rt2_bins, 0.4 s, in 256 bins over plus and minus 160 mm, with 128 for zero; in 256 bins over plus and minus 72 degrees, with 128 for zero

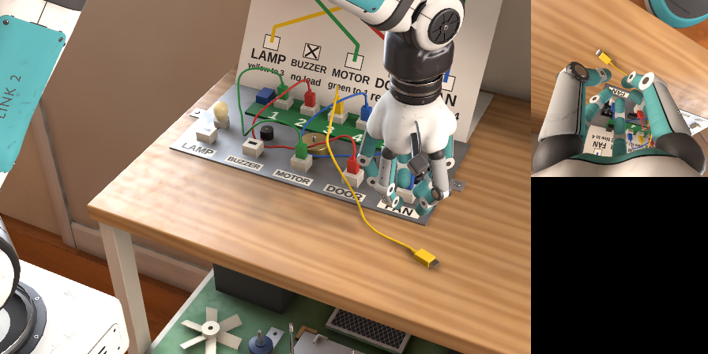R 510 -293 923, 0 1 -100, 51 86 1, 39, tips 0 -33 147, 17 -6 147, 14 20 146, -14 20 147, -18 -6 147. Base. Camera -264 -532 1583, 68 39 -62, 47 -88 -4

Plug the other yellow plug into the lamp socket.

0 123 122 107 128 128 159 193 128 128 128 128 128 128 128 128 128 128 128 128 128 128 128 128 128 128
